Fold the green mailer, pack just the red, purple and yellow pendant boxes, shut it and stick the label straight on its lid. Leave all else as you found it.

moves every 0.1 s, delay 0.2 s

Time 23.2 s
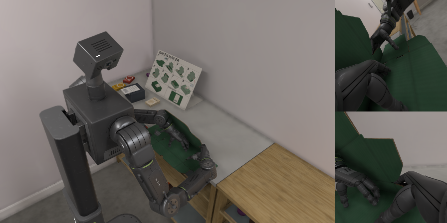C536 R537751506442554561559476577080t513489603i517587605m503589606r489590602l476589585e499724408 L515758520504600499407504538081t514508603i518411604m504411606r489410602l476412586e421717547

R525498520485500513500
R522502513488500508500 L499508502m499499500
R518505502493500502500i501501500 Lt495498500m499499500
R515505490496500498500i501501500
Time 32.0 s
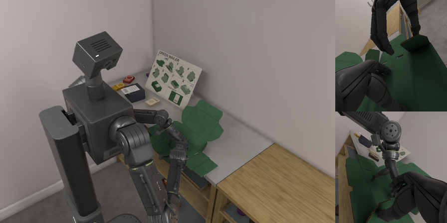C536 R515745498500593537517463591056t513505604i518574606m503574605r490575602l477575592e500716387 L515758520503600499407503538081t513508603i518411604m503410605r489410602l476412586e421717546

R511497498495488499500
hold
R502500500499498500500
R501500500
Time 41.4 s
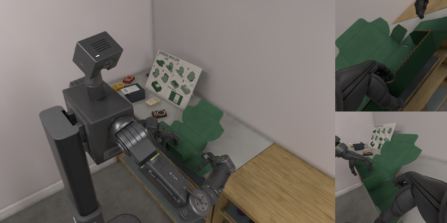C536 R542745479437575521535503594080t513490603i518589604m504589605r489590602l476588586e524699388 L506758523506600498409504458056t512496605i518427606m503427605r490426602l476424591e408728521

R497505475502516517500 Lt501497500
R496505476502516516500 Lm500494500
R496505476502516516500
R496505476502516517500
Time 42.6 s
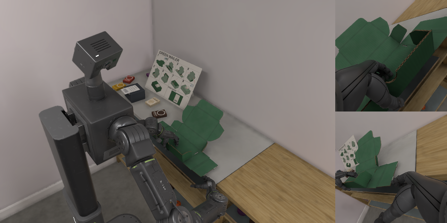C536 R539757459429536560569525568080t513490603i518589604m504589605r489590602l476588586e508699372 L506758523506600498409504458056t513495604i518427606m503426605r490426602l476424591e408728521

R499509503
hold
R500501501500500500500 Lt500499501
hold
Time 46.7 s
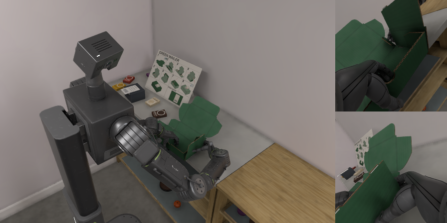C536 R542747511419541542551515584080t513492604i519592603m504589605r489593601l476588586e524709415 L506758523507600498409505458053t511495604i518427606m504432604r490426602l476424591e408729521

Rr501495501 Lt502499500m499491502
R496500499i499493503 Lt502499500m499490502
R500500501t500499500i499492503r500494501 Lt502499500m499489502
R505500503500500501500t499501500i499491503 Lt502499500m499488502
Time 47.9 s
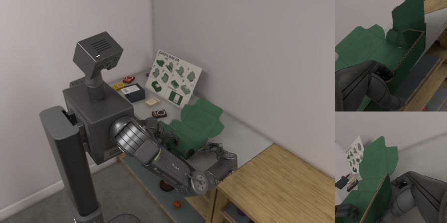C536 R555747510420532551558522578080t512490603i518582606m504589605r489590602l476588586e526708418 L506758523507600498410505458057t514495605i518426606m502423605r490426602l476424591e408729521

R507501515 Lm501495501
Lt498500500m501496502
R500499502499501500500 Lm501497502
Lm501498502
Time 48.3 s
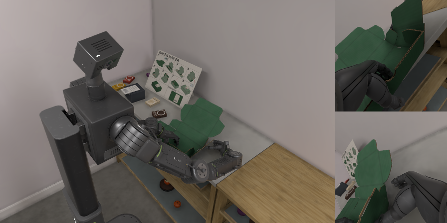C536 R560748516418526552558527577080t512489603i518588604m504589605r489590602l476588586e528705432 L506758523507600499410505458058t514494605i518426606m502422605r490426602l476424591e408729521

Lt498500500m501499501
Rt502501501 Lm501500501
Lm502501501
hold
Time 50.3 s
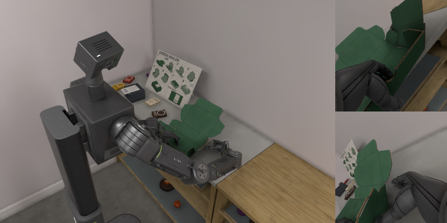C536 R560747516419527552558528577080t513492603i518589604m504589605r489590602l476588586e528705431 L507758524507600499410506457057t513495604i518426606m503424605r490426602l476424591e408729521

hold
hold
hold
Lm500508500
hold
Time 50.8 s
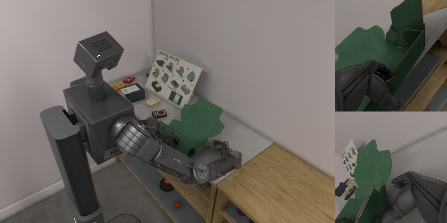C536 R560747516419527552558527577080t513493603i518589604m504589605r489590602l476588586e528705431 L507758524507600499410505458057t512496605i518426606m504426605r490426602l476424591e408729521

hold
hold
hold
Lt499498500
hold
hold
Lm499508501
hold
hold
Lm500508500
Lt500499500
hold
Lm500507500
hold
hold
Lt501500499
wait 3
Lt499500501
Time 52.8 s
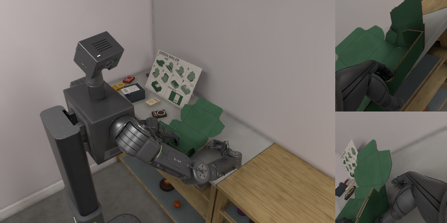C536 R560747516419527552558527577080t513493603i518589604m504589605r489590602l476588586e528705431 L507758523507600498409506458056t513495604i518426606m503427605r490426602l476424591e408729521

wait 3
Lm500507501
Lt499498501
Lt499498500
hold
hold
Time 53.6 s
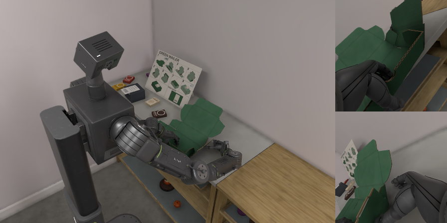C536 R560747516419527552558527577080t513493603i518589604m504589605r489590602l476588586e528705431 L507758523507600499409506458057t513496605i518426606m503426605r490426602l476424591e408729521

Rt502501500 Lt500499500m500506500
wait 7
Rt501501501 Lm499506501
hold
hold
Rt501500500
hold
Lt501500500
Lt501500500m500506501
Lt500501500
Lt499500500
Rt500500499
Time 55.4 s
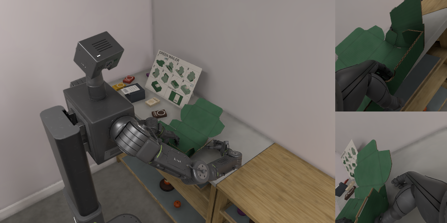C536 R560747516419527552558527577080t514494604i518589604m504589605r489590602l476588586e528705431 L507758523507600498409506458057t513496604i518426606m503426605r490426602l476424591e408729521

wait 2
Rt500501501
Lt500499500
Rt501501501
Lm500506500
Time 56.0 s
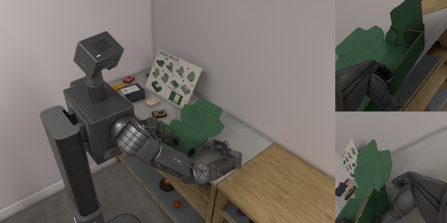C536 R560747516419527552558528577080t513493603i518589604m504589605r489590602l476588586e528705431 L507758523507600498409506458057t513496604i518426606m503426605r490426602l476424591e408729521

Rt501500500
hold
Lt499499500
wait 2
R499499500 Lm500506501
R499499497 L498506497 B501500503
R499500491500501500500 L498506493498502502500 B503500507
R499500485500503500500 L499506489498503502500 B506499512
R499500480500504500500 L499506487498504502500 B507499515
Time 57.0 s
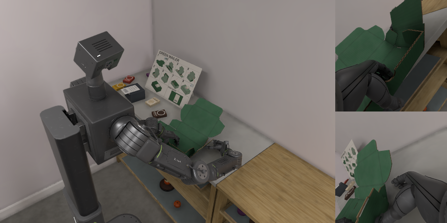C536 R560747516419527552558527577080t513494603i518589604m504589605r489590602l476588586e528706431 L506758523507600498410506458056t512495604i518426606m504426605r490426602l476424591e408729521

R500499477500504500500t501500500 L500506484499504502500 B508499518
R499499474500504500500 L499506482499504501500t500499500 B509499520
R498499473500505500500 L499506482498504501500 B509498520
R499500474500505500500e497500467 L499506483498504502500m499505501 B509499519
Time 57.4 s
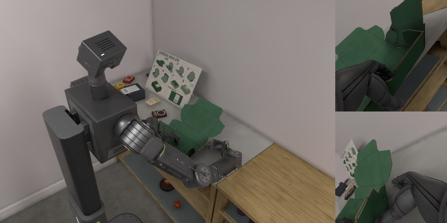C536 R560747517419527552558527577080t513493603i518589604m504589605r489590602l476588586e531708427 L507758524507600499410505458056t512495604i518426606m504427605r490426602l476424591e408729520

R499500476500504500500 L499506484498504502500 B508499517
R499500481500503500500 L498506487499504502500 B506499514
R499499487500502500500 L498506491 B504499510
R498499492 L498506494 B502500505
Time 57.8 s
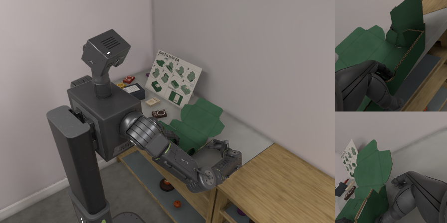C536 R560748517419527552558527577080t513493603i518589604m504589605r489590602l476588586e534708424 L507758524507600498410505457056t513495604i518426606m504427605r490426602l476424591e408729520

R498499496
Lm499504501
R499499500 L497506499498500502500
hold
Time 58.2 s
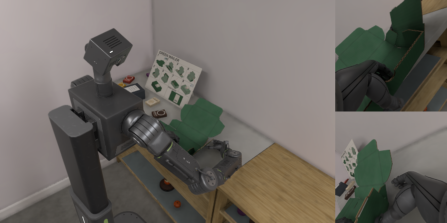C536 R560748516419527552558527577080t513493603i518589604m504589605r489590602l476588586e535708422 L507758523507600499410506458056t513495604i518426606m503426605r490426602l476424591e408729519

hold
Lt500499501m500506501
hold
hold
hold
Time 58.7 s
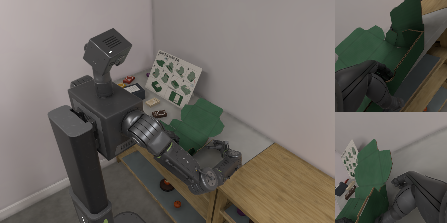C536 R560747516419527552558527577080t513493603i518589604m504589605r489590602l476588586e535708422 L506758523507600498410506458056t513495604i518426606m503426605r490426602l476424591e408729519

Lt500499500
hold
L499500500500500500500
Lm501507500
hold
Lt500500499
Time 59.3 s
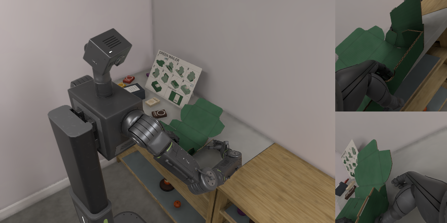C536 R560747516419527552558527577080t513493603i518589604m504589605r489590602l476588586e535708422 L506758523507600499409506458056t513495605i518426606m503426606r490426602l476424591e408729519

Lm500501500
hold
L499500500m500499500
Lm500499500
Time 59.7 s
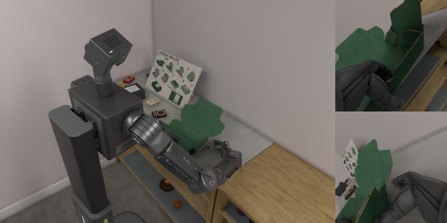C536 R560748516419527552558527577080t513494603i518589604m504589605r489590602l476588586e535708422 L506758523507600499410506458054t513495604i518426606m503431605r490426602l476424591e408729519

L499501500m501498500
L499503500499500501500m501498500
R499499501 L499505500499501502500m501498500
R502500503501499501500 L498505502499505502500m500498501e501497515
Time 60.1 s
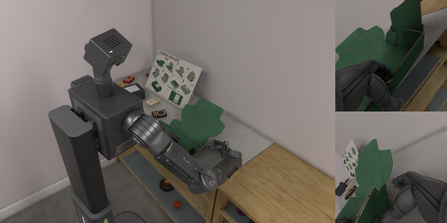C536 R560747516419527552558527577080t513494603i518589604m504589605r489590602l476588586e535708422 L506758523507600499410506458055t513495604i518426606m503429605r490426602l476424591e408729519

R505500505 L497505503499509502500m500498501e499495525
R508500508501499502500 L497504504499513502500t500499501m500497502e498493533
R508499510502498503500t502500500 L496504505498515503500m501497502
R509500510502497504500 L496504506498517503500m501496502
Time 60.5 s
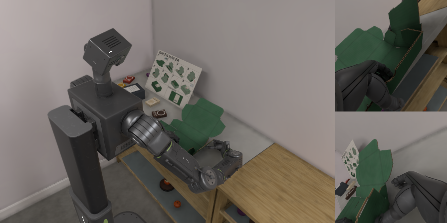C536 R561747516418526551557527578080t513493603i518589604m504589605r489590602l476588586e535708424 L506758523506600498408505462056t513495604i517426606m503428604r490426602l476424591e408728523

R508500511502496504500 L496504507498517503500t498499500
R507499510502495504500t501501500 L496504507498517502500m501495502
R504499509502495503500 L497504506499517502500i500501499m501494502
L497504506499515502500
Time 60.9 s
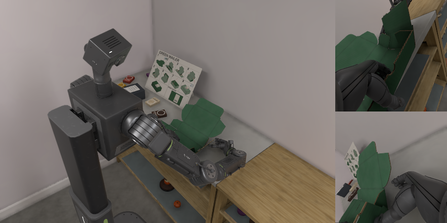C536 R564747520415521549553528580080t514493603i518589604m504589605r489590602l476588586e537707433 L506758525504600497402503480055t514495605i518426606m503429604r490426602l476424591e407726533

R499499503t500501500 L497504505499513502500t498500500m500493503
R499499501500500500500 Lm500492502
L498505502t498501499m500492502
L499505502i500500501m500492502
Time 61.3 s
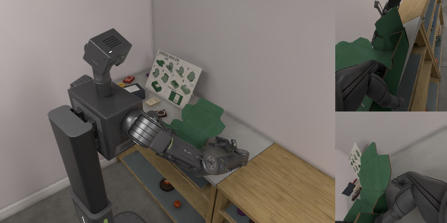C536 R565747522413517545549527583080t514493603i518589604m504589605r489590602l476588586e538705441 L505758526502600497400502499054t513494605i518427605m504429605r490426602l476424591e407723540

Lm500492502
Lt498501500m500491502
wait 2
Lm499490502
hold
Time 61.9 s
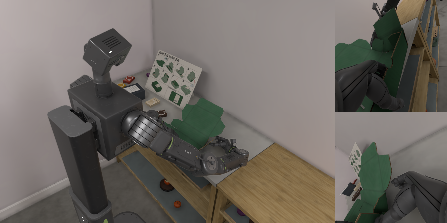C536 R565747522413517545549527583080t513493603i518589604m504589605r489590602l476588586e538705441 L505758527502600497400502502056t512496604i518427606m504428605r490426602l476424591e407722541

Lm499489502
hold
Lt499499500m499488502
R499500501
R495500505 L499506502
R491500511500499500500 Lm499488501
R486501516500497500500 L499507502m499487501
R484501518500496500500 Lt500499500
R483501515500495500500
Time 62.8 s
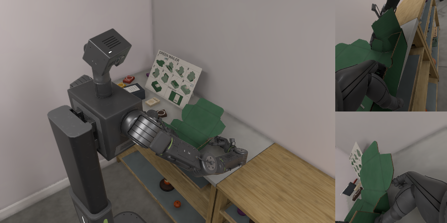C536 R563747524412517545548527584080t513493603i518589604m504589605r489590602l476588586e538706441 L505758527503600497400503502055t512495604i518427606m503428605r490426602l476424591e407722541

R483500511501494500500 Lm499487502
R483501503501493498500t499502500
R483501496502493497500t498501500i500501500 Lt499500500m499486502
R483502489503495494500 Lt499501500
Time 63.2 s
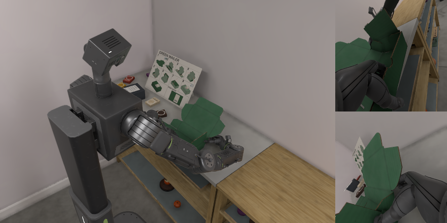C536 R557747528409516539542527587080t515494603i517589604m504589605r489590602l476588586e537706445 L505758527503600497400503502055t513494604i518427606m503427605r490426602l476424591e407722541

R483502485505496491500i501501500
R483502483504498486500 Lm499485502
R483499483502500483500e497504455
R483496485498501485500e499499455
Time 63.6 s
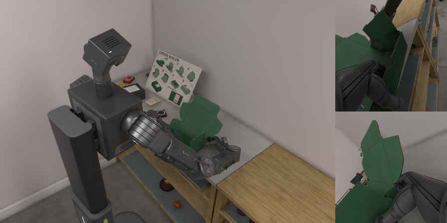C536 R551748524409523534538520590080t513495603i518590604m504589605r489590602l476588586e535708440 L505758527503600497400503502055t513495605i518427606m504427605r490426602l476424591e407722541

R483495487496501489500i500498501e502495462
R487496491496501494500t501499500i499498501
Ri499497501
Rt502499500
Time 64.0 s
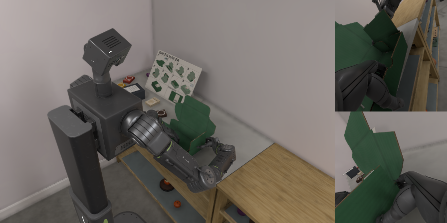C536 R546747518415540533542515589080t512495603i518591603m504589605r489590602l476588586e535708423 L505758527503600497400503502057t513495605i518427606m503425605r490426602l476424591e407722541

Rt503499500i500497501
Ri500497501
Lm498489501
Rt503498500i500497501
Rt504498500i500496501
Lm499490501
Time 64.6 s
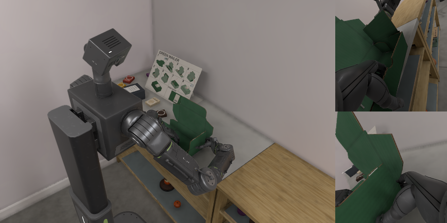C536 R545747518415541533542515589080t512496603i517590604m503590605r489590602l476588586e535708422 L505758527503600497400503502057t513495605i518427606m503424605r490426602l476424591e407722541

L499507502499500503500
Lt500499500m499491501
hold
Rt504499500m500499501
Ri501496501 Lm499492502
Ri501495502 Lt499500500
Ri500493502 Lm499493502
Ri500492502
R499500501i500491502
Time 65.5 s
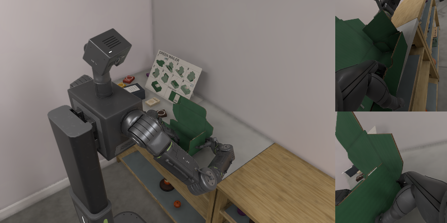C536 R545747518415541533542515589080t514495603i518590604m503590606r489590602l476588586e535708422 L505758527503600497400503502057t513495604i518427606m503425605r490426602l476424591e407722541

Ri500492502 Lm499493502
Ri500492502m500500499 Lm499494502
Rt502499500i500491502 Lt498499500
Ri500491502
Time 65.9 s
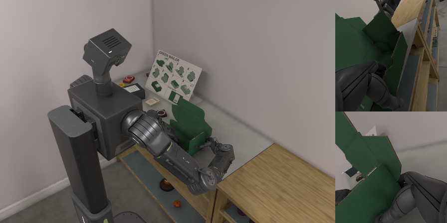C536 R545747518415541533542515589080t514495603i518586605m503589606r489590602l476588586e535708422 L505758527503600497400503502057t513495605i518427606m503425605r490426602l476424591e407722541

R499500500499500501500i499490502 L499507502499501503500m499495502
R499498501498502504500 L499507502499504503500
R499495501496503507500 L498506504499507503500
R499492501494505510500 L498507505499509502500t499500500
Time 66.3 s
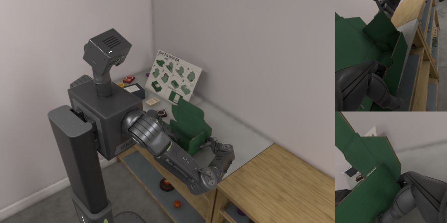C536 R545747518415540533542516589079t514495603i518585605m503589605r489590602l476588586e535708422 L505758527503600496400503503056t512495604i518427606m503425605r490426602l476424591e407722541

R499491501493505512500 L498507505499509502500
R499490503493506513500 Lm499494502
R499490504493507513500t504501500
R499492505493508512500i502493501
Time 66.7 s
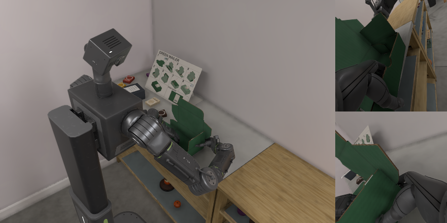C536 R545745518412532536545527585080t512493603i516582606m503589605r489590602l476588586e536707421 L505758527503600497401503513055t512495605i518427606m503426605r490426602l476424591e407721544

R498493505493508512500i502494501
R495496507497508509500 Lm500494502
R492498508502509506500
R490502508507510503500 Lt499501500
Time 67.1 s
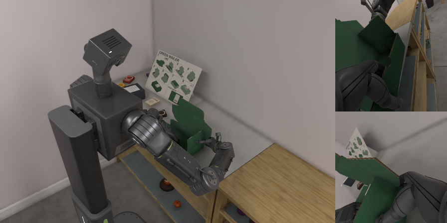C536 R545742520412522541547541578078t513494603i517579606m503589605r489590602l476588586e536706420 L505758528502600496401503514055t512495605i518427606m503426605r490426602l476424591e408720545

R488504507509509500500
R488508506509507496500 Lm501493502
R488510505507505493500
R489512504503504490500i499499500l500499500
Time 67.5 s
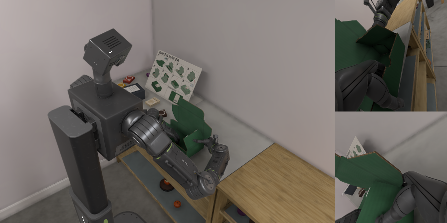C536 R543742522416516552554536576077t514494603i518577607m503589605r489590602l476589585e533709418 L505758528502600496401503513056t512495605i518427606m503427605r490426602l476424591e408720545

R491512503498503489500
R493511502494502489500t497500500i499500500
R495510501492501492500i499500500 Lm501493502
R496508501494500495500t495500500l497499501 Lt500499499
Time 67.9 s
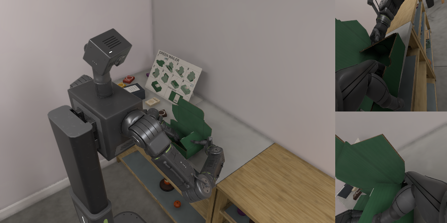C536 R541745523421525557562527574077t519494603i518578607m503589605r490590602l479589585e529712416 L505758528502600497401503513056t512495605i518427606m503427605r490426602l476424591e408720545

Rt494500500i498500500l496499501 Lm501493502
Rl495499501
Rt493501500i499500500
Ri499500500l496499501 Lt499501500m500493502
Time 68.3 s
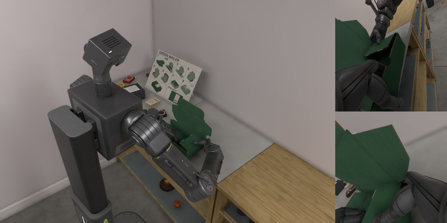C536 R541747523423533555564527572077t518494603i517579606m503589605r490590602l478588585e532709415 L505758528502600496401503513055t513494604i518427606m504426605r490426602l476424591e408720545

Rt493500500
Rt493500500
Rt493500500i500501500l497498501
Rt492500500 Lt499500501
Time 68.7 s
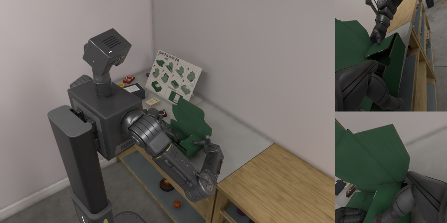C536 R541747523423533555564527572077t517494603i517580606m503589605r490590602l476589585e532709415 L505758528503600496401503513056t513495604i518427606m504426605r490426602l476424591e408720545

Lm499493502
hold
Rt492500499
Ri501500500
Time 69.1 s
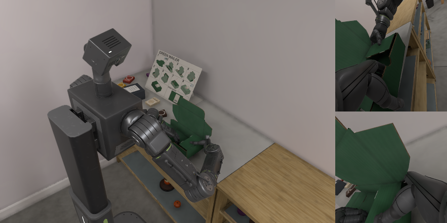C536 R541747523423533555564527572077t516495604i517581606m503589605r490590602l475588586e532709415 L505758528503600496401503514057t512496605i518427606m504426605r490426602l476424591e408720545

hold
Rl499499500
Rt492500500 Lt500499500m499494502
Rl499500500
Rl500498501
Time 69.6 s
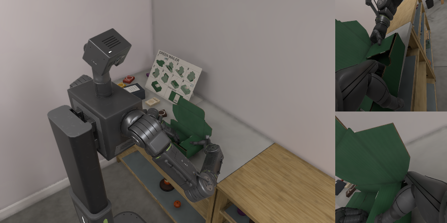C536 R541747523423533555564528572077t515495603i518582606m503589605r490590602l475588586e532709415 L505758528503600496401503514057t512495605i518427606m503426605r490426602l476424591e408720545

Rl500501499
Ri500501500l500497501
Rt492499498l500501499 Lt500500499
Rl500502500
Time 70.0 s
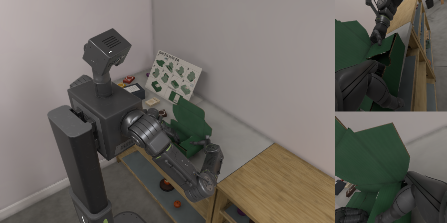C536 R541747523423533555564528572077t514496604i518582606m503589605r490590602l476587585e532709415 L505758528503600496401503514056t512495605i518427606m503426605r490426602l476424591e408720545

Rt492499499l501499501 Lm499495502
L498505501t500504500i500496500m499491502r500497500l500497499
Ri499500500l501497502 L497500501499500501500t500511500i500491500m499484501r500491500l500493497
R500503501t492500499 L497493501498500498500t501517498i500489500m499476499r500486500l500490495
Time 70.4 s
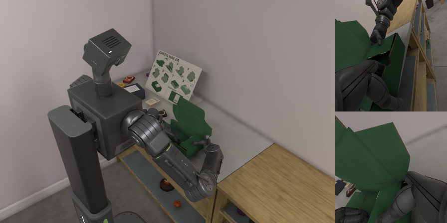C536 R541747523423533555564528572078t514495603i518583606m503589605r490590602l476589585e532709415 L505758528503600496401503514056t512495604i518427606m503426605r490426602l476424591e408720545

R500502501i499500499 L499482501498500495500t501513498i500491499m499474496r500490500l500491495
R500502501 L501470500498500494500t500506499i500493498m500490497r500493500
Ri500501499l500499500 L503463498499501495500m501504500
Ri501500500 L505462498499502497500m501509502
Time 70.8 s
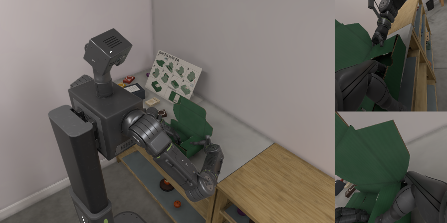C536 R541748524423533555564528572080t513493603i517583606m503589605r489590602l477587586e532709415 L504755528505600494401506514081t513509603i518415605m502404605r490413602l477417588e406720546

Ri500498501 L508466498500505499500
Ri500496501l499501499 L511473499501509501500m500504501
Rt492503500i500497501 L513483500502514502500
L514490500502518502500m500501500
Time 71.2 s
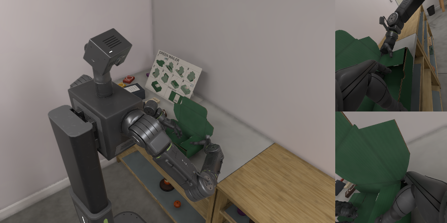C536 R541748524423533555564528572080t513493603i517583605m503589605r489590602l477586586e532709416 L506742528510599493402511516081t512511603i517415605m503409605r489410602l477415587e408718549

Ri500498501 L514497499501520500500
Ri500499500l499502499 L513501498500521498500
L512503498500521496500
Rl499503498 L512504498500521495500
